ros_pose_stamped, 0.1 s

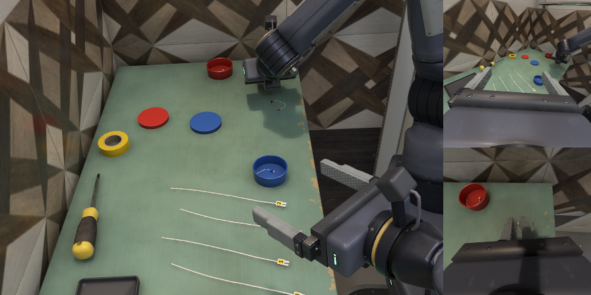R 411 -375 866, 14 -69 -71, -98 -20 0, 15. L 354 164 1052, 70 -69 -18, -70 -71 -2, 110. Camera 375 583 1493, 12 -75 -66, -99 -9 -8
right_pose: {position: {x: 0.4114, y: -0.3750, z: 0.8663}, orientation: {x: 0.717, y: -0.585, z: 0.294, w: 0.239}}
right_gripper: {position: 0.0154}
left_pose: {position: {x: 0.3535, y: 0.1645, z: 1.0520}, orientation: {x: 0.709, y: -0.296, z: 0.594, w: 0.237}}
left_gripper: {position: 0.1100}

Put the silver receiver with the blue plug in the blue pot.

right_pose: {position: {x: 0.4114, y: -0.3750, z: 0.8664}, orientation: {x: 0.717, y: -0.585, z: 0.294, w: 0.239}}
right_gripper: {position: 0.0064}
left_pose: {position: {x: 0.3534, y: 0.1645, z: 1.0520}, orientation: {x: 0.709, y: -0.297, z: 0.594, w: 0.237}}
